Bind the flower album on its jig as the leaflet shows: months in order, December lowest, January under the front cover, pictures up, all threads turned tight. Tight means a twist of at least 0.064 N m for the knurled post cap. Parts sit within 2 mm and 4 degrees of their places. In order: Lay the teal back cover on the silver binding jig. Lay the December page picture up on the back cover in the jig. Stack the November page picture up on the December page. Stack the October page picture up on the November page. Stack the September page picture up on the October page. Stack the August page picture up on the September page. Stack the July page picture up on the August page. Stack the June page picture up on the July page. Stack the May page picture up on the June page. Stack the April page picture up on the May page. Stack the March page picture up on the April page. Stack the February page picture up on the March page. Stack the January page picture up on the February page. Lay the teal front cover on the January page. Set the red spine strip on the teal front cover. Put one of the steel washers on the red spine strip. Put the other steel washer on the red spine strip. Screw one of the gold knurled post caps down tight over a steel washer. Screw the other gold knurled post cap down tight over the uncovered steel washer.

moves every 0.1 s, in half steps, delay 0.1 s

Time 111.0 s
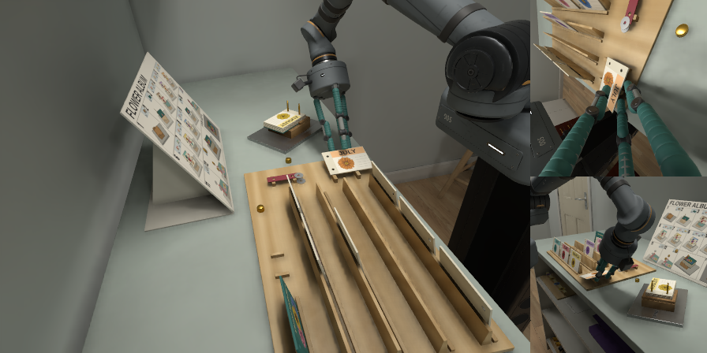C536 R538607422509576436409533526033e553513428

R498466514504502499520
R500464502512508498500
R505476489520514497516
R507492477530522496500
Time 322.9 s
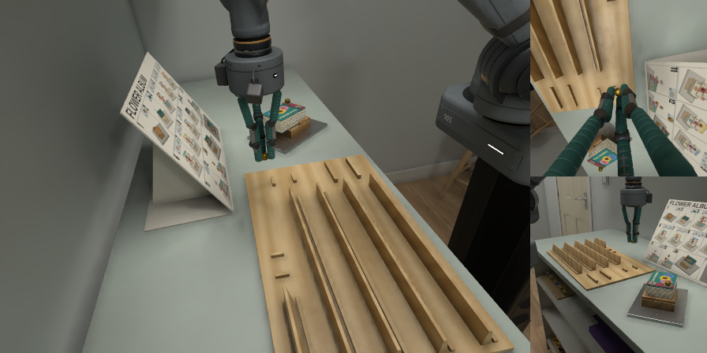C536 R493588395500600500436500423014e546490380

R525496577502424498500
R525496577502424500500
R524496575500424500500e509498537
R524496575500424500500
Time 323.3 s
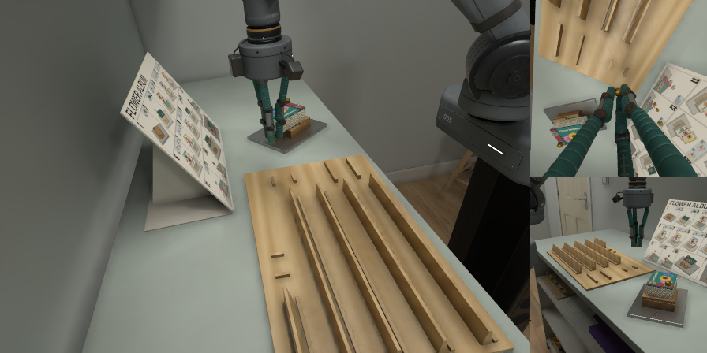C536 R498587410500600500481500402014e547488387

R524496575502424498500
R525496577502424498500
R525496577500424500500
R527496577500426500500
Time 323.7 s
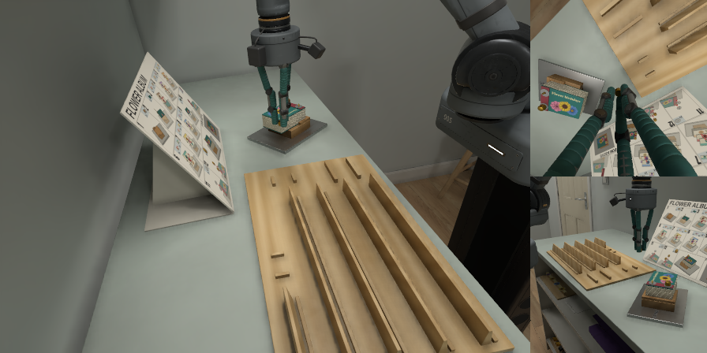C536 R504586429500600500544500410014e548488398

R527496577502426500500
R524496575502424500500
R522496576502424500500
R525496577502424500500
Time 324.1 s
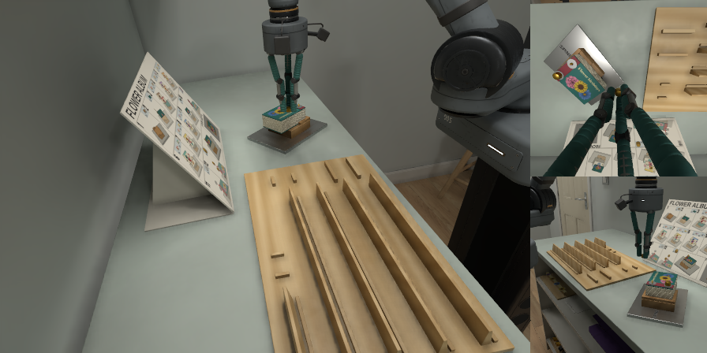C536 R510585446500600500585500448014e549487408

R525496577500424500500
R524496573500428500500
R517496552500448500500
R510498531502468500500
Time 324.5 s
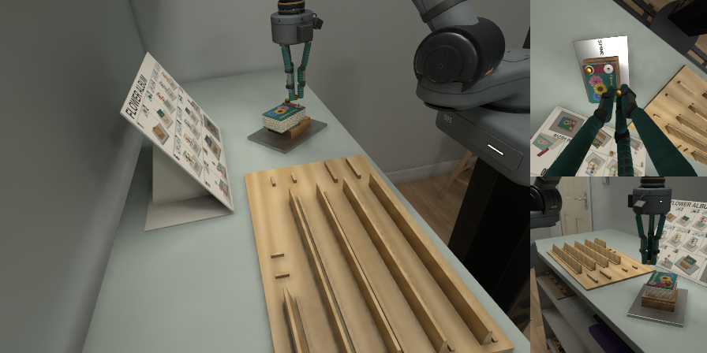C536 R515585460500600500600500494014e549487417

R507498519502478500500
R506498517502480500500
R505500522500480500500e501488526
R505502522500480500500e508474541
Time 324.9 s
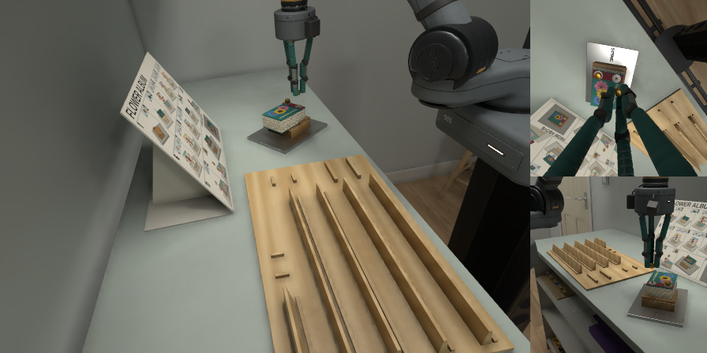C536 R517584466500600501599500515014e550487421

R506510515498488500500e509478537
R505518507498496500500e503494524
R500514498
R499506496
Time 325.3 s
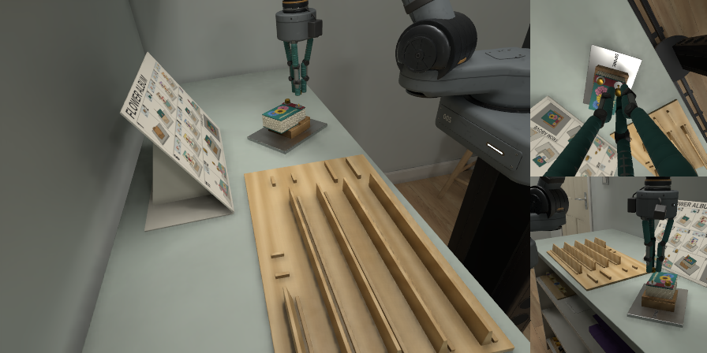C536 R518587469500600500597500524014e550484428

hold
hold
hold
R500500500500498500500
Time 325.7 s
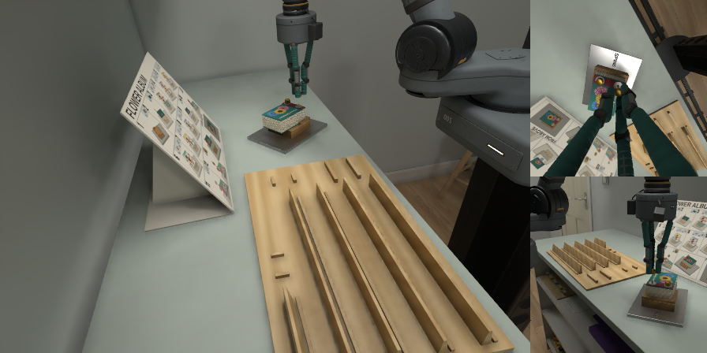C536 R518587469500600500597500524014e550484428

hold
hold
R498516500
R496530499
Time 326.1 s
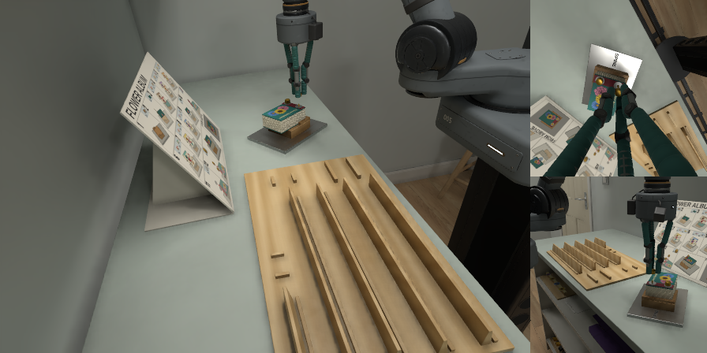C536 R518587469500600500597500525014e550484428

R498528498
R500518498
R500512500
R500510500
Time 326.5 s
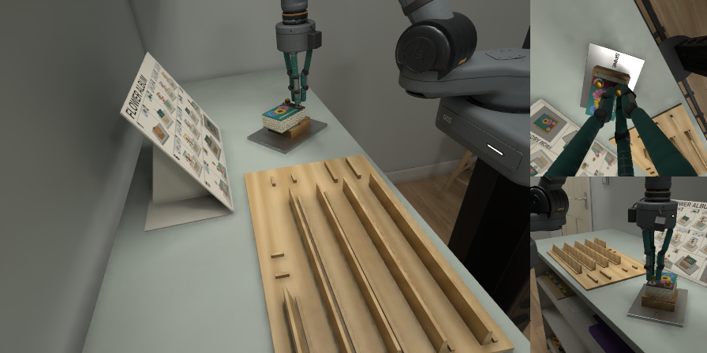C536 R517593469500600500597500525014e549486430

R500506500
hold
hold
R498502500500546500500
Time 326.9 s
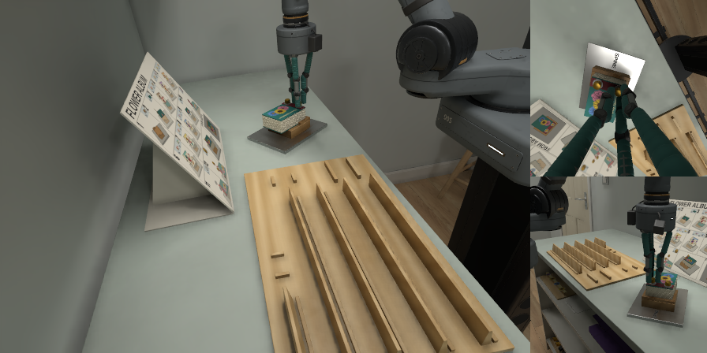C536 R517594469500600500597500525014e548486430

R498500500500594500500
R498500500500610500500
R500502502500608502500
R500502502500608502500
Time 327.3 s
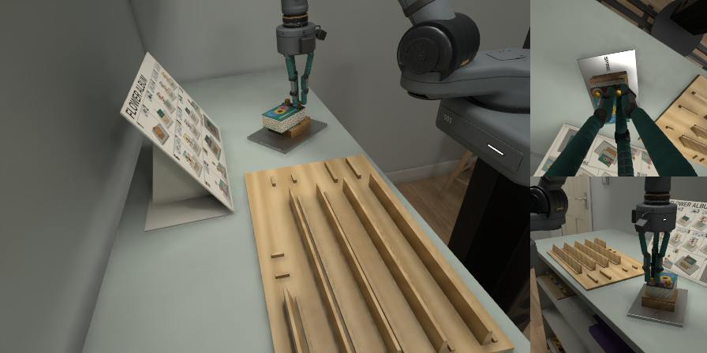C536 R517594469500600500592500461014e548487429

R500500502500610500500
R498500500500610500500
R498500500500610500500
R498500500500610500500
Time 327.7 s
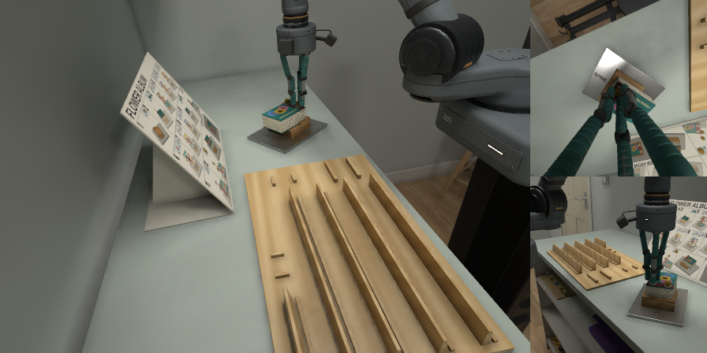C536 R517594469500600500543500410014e548488428

R500500502500608502500
R500500500500608502500
R498500500500610500500
R498500500500610500500
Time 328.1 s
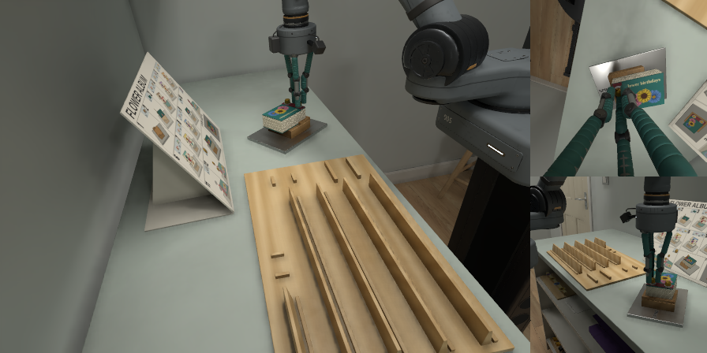C536 R517594469500600500463500407014e548489427

R500500500500608502500
R500500500500608502500e503512490
R500500500500610500500
R500500500500610500500
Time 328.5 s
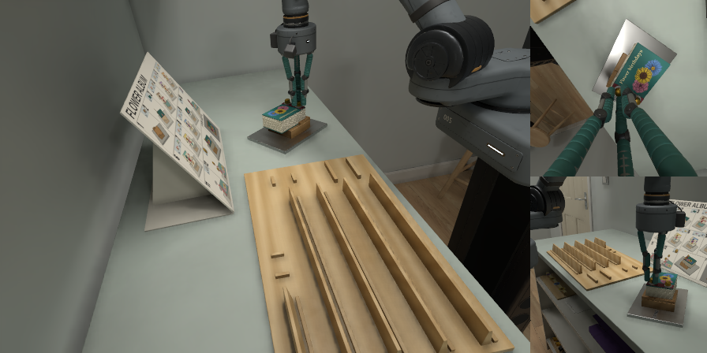C536 R517594469500600500403500474014e547492426

R500500502500610502500
R500500502500610500500
R498500500500608500500
R498500500500608500500
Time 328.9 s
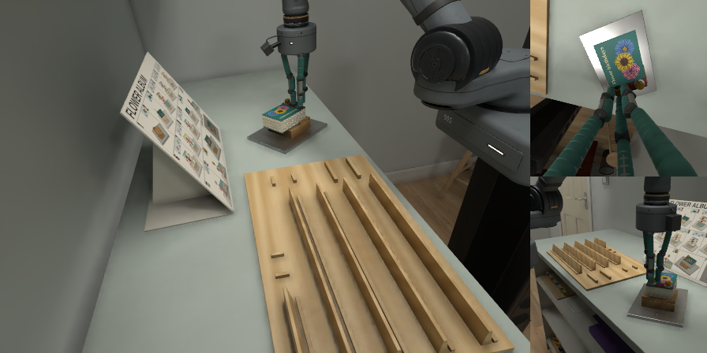C536 R517594469500600500411500545014e548493425

R498500500500610500500
R500500500500610500500
R500500500502610502500
R500500500502610500500
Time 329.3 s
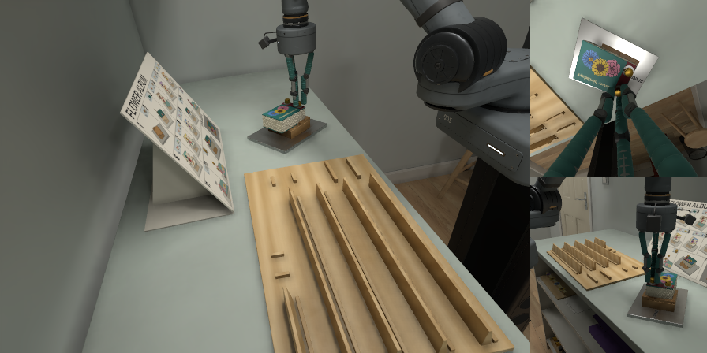C536 R517594469500600500472500596014e548494424

R498500500500608500500
R498500502500608500500
R500500502500604502500
R500500500500572502500
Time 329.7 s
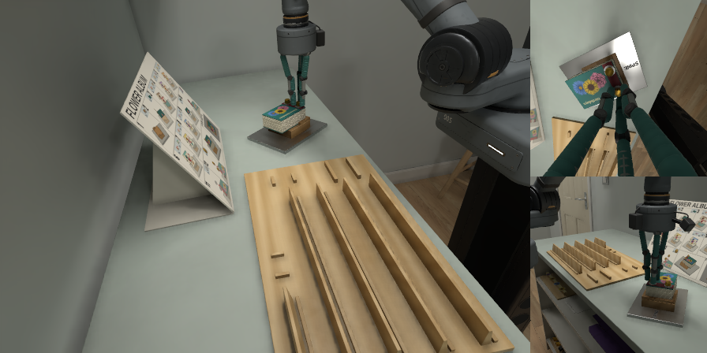C536 R517594469500600500552500586014e548495424

R498500500500540500500
R498500500500524500500
R498500500500520500500
R500500500500520500500
